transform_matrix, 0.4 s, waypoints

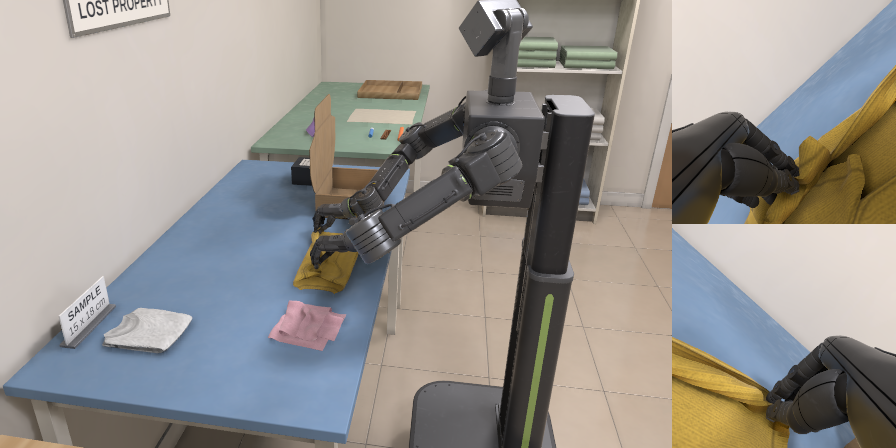R 554 -174 26, 45 -6 -89, 88 -12 45, 0, tips 12 33 105, 18 43 106, 2 42 106, -11 38 103, -23 40 92. L 506 44 32, 44 0 -90, -90 -1 -44, 0, tips 11 -37 105, 19 -43 106, 2 -41 105, -11 -38 102, -23 -40 92. Base. Camera 183 1440 821, 17 -89 -42, -98 -19 -1
right matrix: 0.137 0.884 0.447 0.554 0.991 -0.122 -0.062 -0.174 0.000 0.451 -0.893 0.026; gripper: 0.000; thumb: 0.012 0.033 0.105; index: 0.018 0.043 0.106; middle: 0.002 0.042 0.106; ring: -0.011 0.038 0.103; little: -0.023 0.040 0.092
left matrix: 0.005 -0.900 0.437 0.506 -1.000 -0.006 0.000 0.044 0.003 -0.437 -0.900 0.032; gripper: 0.000; thumb: 0.011 -0.037 0.105; index: 0.019 -0.043 0.106; middle: 0.002 -0.041 0.105; ring: -0.011 -0.038 0.102; little: -0.023 -0.040 0.092
base: 0.000 0.000 0.000

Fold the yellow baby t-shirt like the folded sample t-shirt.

right matrix: 0.137 0.884 0.447 0.554 0.991 -0.122 -0.062 -0.175 0.000 0.451 -0.893 0.026; gripper: 0.025; thumb: 0.013 0.020 0.105; index: 0.017 0.060 0.105; middle: 0.003 0.059 0.105; ring: -0.011 0.056 0.103; little: -0.024 0.057 0.092
left matrix: 0.005 -0.900 0.437 0.506 -1.000 -0.006 0.000 0.044 0.002 -0.437 -0.900 0.032; gripper: 0.027; thumb: 0.013 -0.018 0.104; index: 0.017 -0.059 0.105; middle: 0.004 -0.059 0.105; ring: -0.011 -0.058 0.103; little: -0.024 -0.058 0.092
